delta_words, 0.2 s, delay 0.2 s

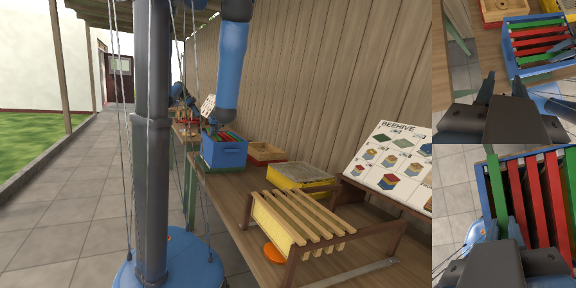R 11 309 1251, -14 90 41, 95 0 33, 20. L -110 216 1419, 64 77 -2, -4 0 -100, 36. Base. Camera 1227, 3 29 96, 100 -9 0

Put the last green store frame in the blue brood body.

R left 1 down 19 near 3 tipnear 1 tipright 1 close 19 L right 0 B500500500
